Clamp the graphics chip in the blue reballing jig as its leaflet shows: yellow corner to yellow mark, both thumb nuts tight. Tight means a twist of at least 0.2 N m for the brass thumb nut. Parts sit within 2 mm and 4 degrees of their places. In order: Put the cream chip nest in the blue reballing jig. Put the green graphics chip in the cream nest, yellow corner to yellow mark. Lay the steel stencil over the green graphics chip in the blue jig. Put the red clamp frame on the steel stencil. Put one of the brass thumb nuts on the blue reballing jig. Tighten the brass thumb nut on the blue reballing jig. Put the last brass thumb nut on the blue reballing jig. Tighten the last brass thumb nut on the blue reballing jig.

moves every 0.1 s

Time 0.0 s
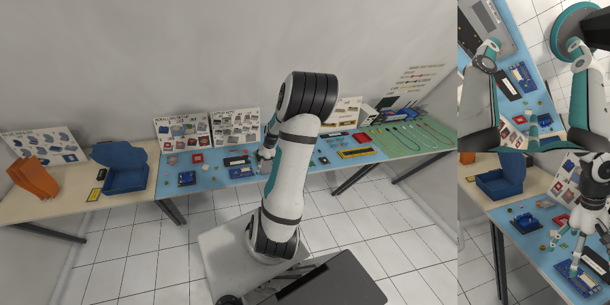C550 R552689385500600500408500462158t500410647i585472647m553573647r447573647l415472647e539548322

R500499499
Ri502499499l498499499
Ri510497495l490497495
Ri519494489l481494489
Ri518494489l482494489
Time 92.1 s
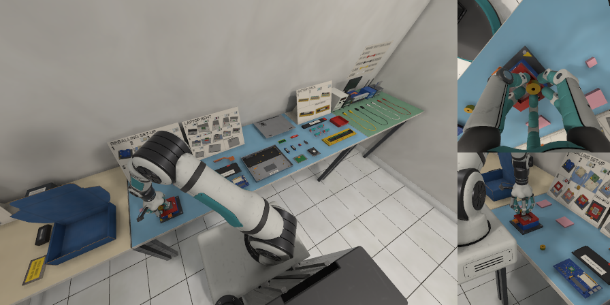C550 R404716327500600500455499589032t500476647i523493646m514519646r486519646l477493647e463573303

R501499499500449500500
R501499499500449500500
R501499500500448500500r500501500
R501499500500448500500
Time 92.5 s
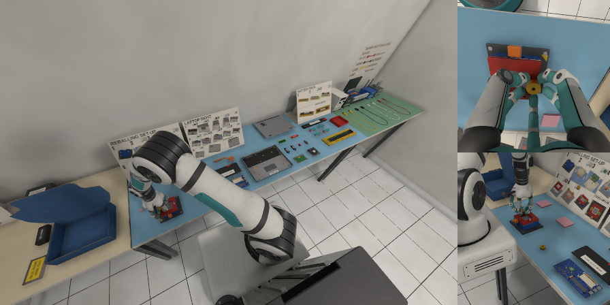C550 R404716327500600500405500530033t500476647i523493646m515520647r486519646l477493647e463573303

R501499499501448500500
R501499499501448500500
R501499499500448500500
R502499500500449500500
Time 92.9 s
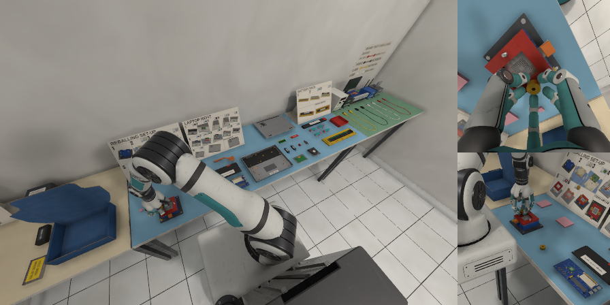C550 R404716327500600500412500453033t500476647i523493646m515520647r486520646l477493647e463573303

R502499500500449500500
R501498500500448500500
R501498499501448500500
R501499499501448500500
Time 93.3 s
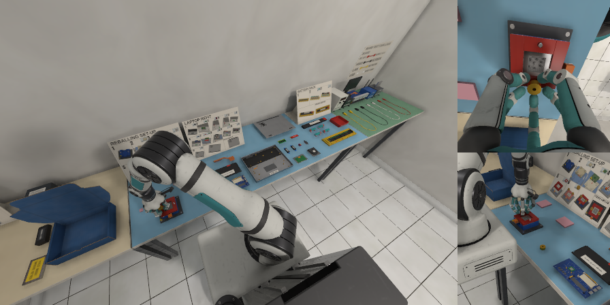C550 R404716327500600500473500404033t500476647i523493646m515520647r486520646l477493647e463573303

R501499499500448500500
R501499500500449500500
R501499500500449500500
R502499500500448500500
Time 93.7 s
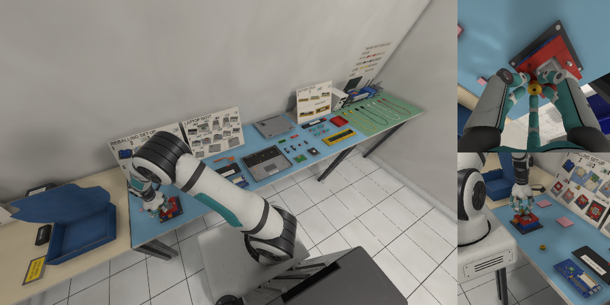C550 R404716327500600500550500413033t500476647i523493646m515520647r486520646l477493647e462573303

R502499499500455500500
R501499499500465500500
R501499500500478501500
hold
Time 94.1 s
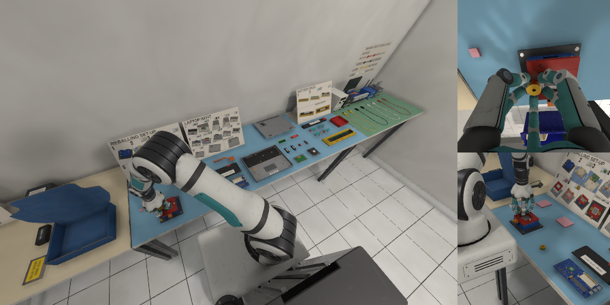C550 R404717327500600500583500444033t500476647i523493646m515520647r486520646l477493647e463573303

hold
R501498499501502500500t500502500m499499500l501500500
R501497498501505500500t500505500i496501501m497496500r502497501l505501500
R501498498500511500500t500506500i495501501m497495500l505502500
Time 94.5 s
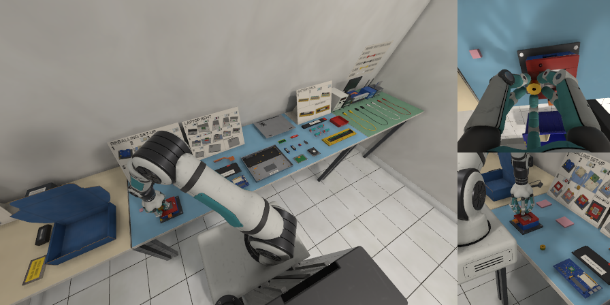C550 R404716327500600501581501441031t500478647i522493647m514519647r486520647l478493647e463573303

R501499500500518500500t500506500i495501500m496495500r503496500l505502500
R501499500500531500500i495502499m497496499r504495499l504502499
R502499499500543500500t500503498i495502497m497496497r503496498l504501498
R502499499500548500500t500506496i492503495m494492494r504494496l508502495
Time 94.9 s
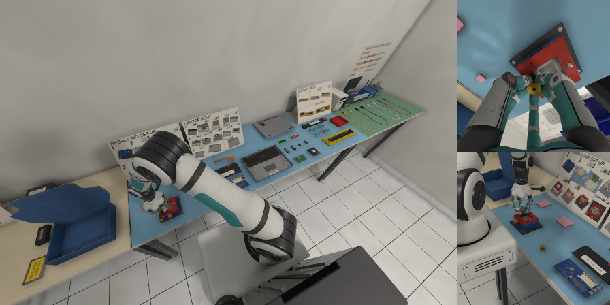C550 R404716327500600501538501407023t500481647i518494647m512516647r489516647l483494647e463573303

R502499499500549500500t500509494i489504493m492490493r506492494l510503494
R501499499500550501500i489504494l510504494
R501498499500550501500
R501498499500550500500
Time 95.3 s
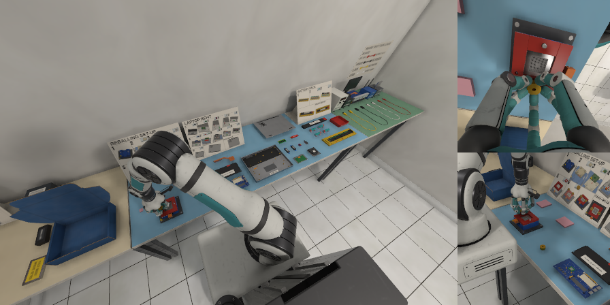C550 R404716326500600501463501407021t500482646i517494646m512515646r489515646l484495646e463573303

R501498499500550500500
R501498499500550500500
R501498499500550500500
R501498499500551500500
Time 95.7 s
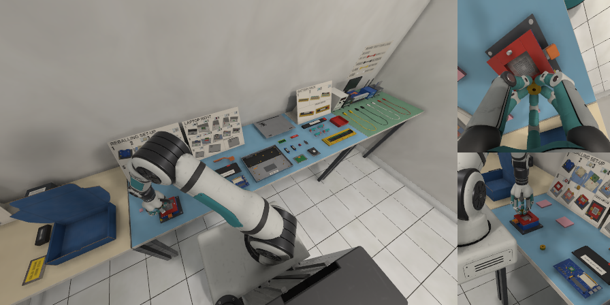C550 R404716326501600501408501460021t500482646i517494646m511515646r489515646l484495646e462573303

R501498499500552501500
R500498499501552501500
R500498499501552500500
R500498499500552500500
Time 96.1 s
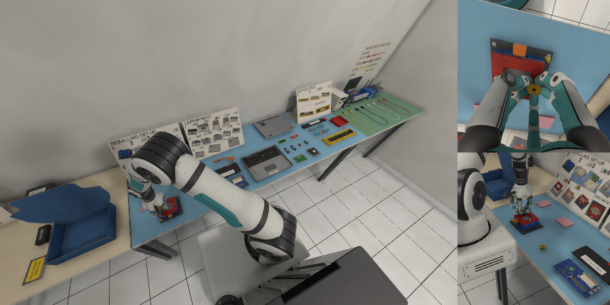C550 R404717326501600501408501538021t500482646i517494646m511515646r489515646l483495646e462573303

R500498499500552501500
R500498500500552501500
R500498500500552501500
R500498500501552501500
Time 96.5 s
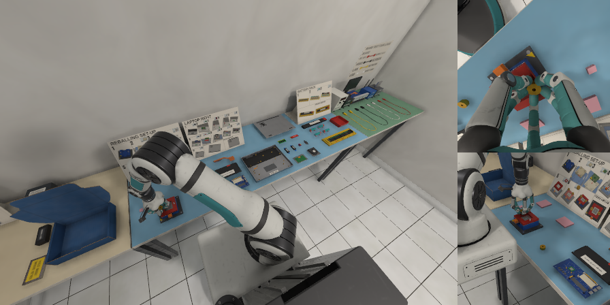C550 R404717326501600500454500589021t500482646i516494646m511515646r489515646l483495646e462573303

R500498500501552501500t500509496i491504495m493490494r505491495l510502495
R501498500500552501500
R501498500500552501500
R501498500500552500500
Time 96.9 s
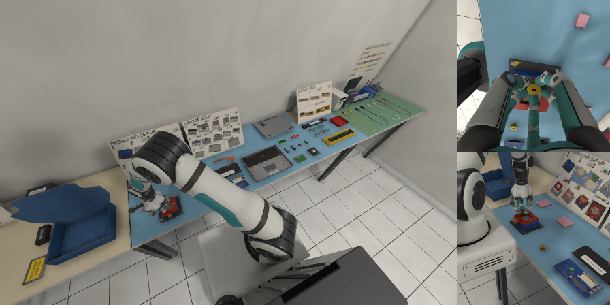C550 R404717326500600500541500591021t500482646i517494646m511516646r489515646l484494646e462573303

R501498500500551500500
R501498500501551500500
R501498500501552501500
R501498500500552501500
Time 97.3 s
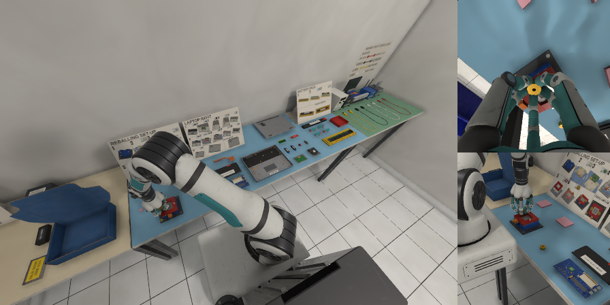C550 R404717327500600500594500534021t500482646i517495646m511516646r489515646l484494646e462573303

R501498500500549500500t500509495i490503495m494489493r506492495l510504495
R501498500500540500500
R502498499501527500500
R502498500501513500500
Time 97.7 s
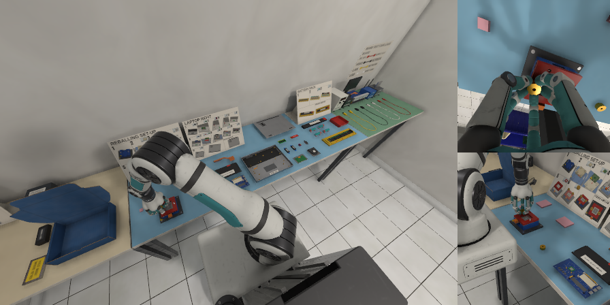C550 R404717326500600500599500484021t500482646i517494646m512515646r489515646l484495646e463573303

Rt500508496i492503496m494490494r504493496l508503496
Rt500507497i493502497m495491495r503494497l506502497
Rt500508496i492503496m494490494r504493496l508503496
R502498500500499500500t500505498i495502498m496494497r502496498l505502498
R501498499500497500500t500501500i499500500m499499500r501499500l501500500
R501498499500494500500t500500499i501500500m500501500r500501500l500500499
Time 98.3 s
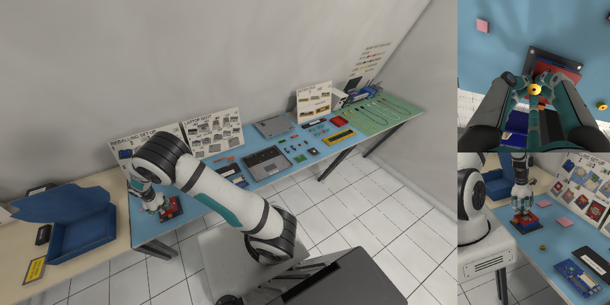C550 R404716327500600501599500483023t500482647i517494647m512516647r489516646l483494646e463573303

R502499500500488500500t500499499m500500499l499500499
R502499500500478500500i501500499m501500499r500501499
R501499499500463500500t500499500m501500500r499501500l499500500
R501499499500452500500t500496500i504498500m503503500r498503500l497500500
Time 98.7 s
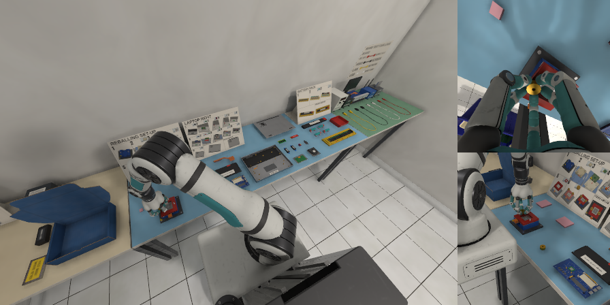C550 R404716327500600501600500510025t500481646i519494646m512516646r488517646l481493646e463573303

R502499500500449500500m502503500r498503500l496500500
R502499500500448500500m501502500l497500500
R501499499500448500500l498499500
R501499499500448499500t500499500i501500500
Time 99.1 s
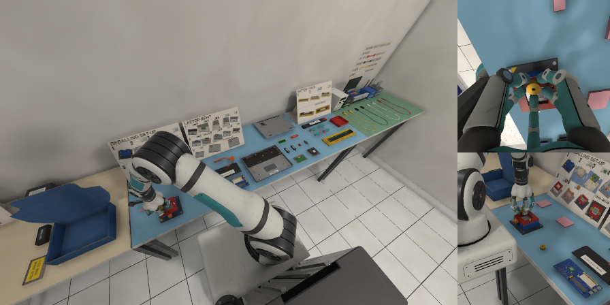C550 R404716326500600501555499583032t500477646i522492646m514519646r486519646l478493646e462573303

R501499500500448499500
R501499500499448500500m500501500
R501498500499448500500r500500501
R501498499500448500500
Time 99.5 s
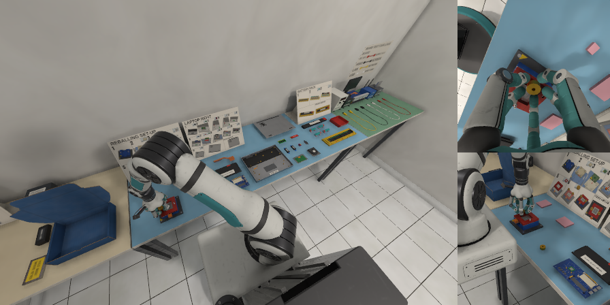C550 R404716327500600500478500598033t500476646i523492646m514520646r486520646l477492646e462573303

R501499499500448500500
R501499499500448500500
R501499500500448500500
R501499500500448500500
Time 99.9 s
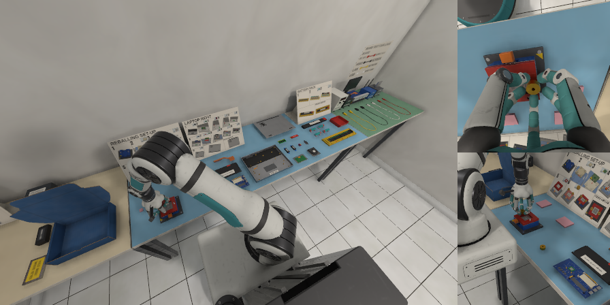C550 R404716327500600500414500552033t500476646i523492646m514520646r486520647l477492646e462573303

R502499500500448500500
R502499499500448500500
R501499499500448500500
R501499499500448500500
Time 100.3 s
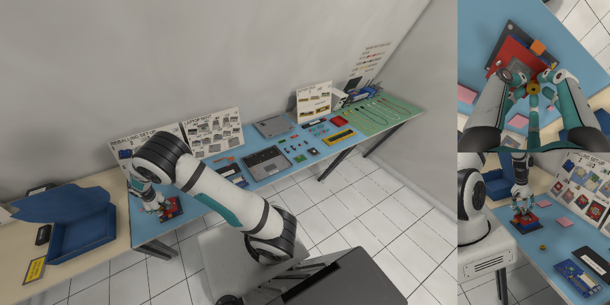C550 R404717326500600500401500484033t500476646i523492646m514520646r486520647l477492646e462573303

R501498500500448499500
R501498500500448500500
R501499499500448500500
R502499499500448500500
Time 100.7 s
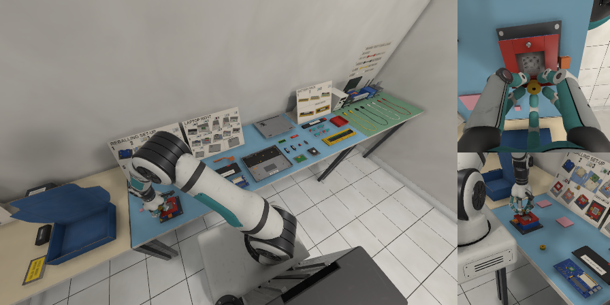C550 R404716326500600500452500412033t500476646i523492646m514520646r486520647l477492646e462573303

R501499500500448500500
R501499500500448500500
R501499499500448500500
R501499499500448500500
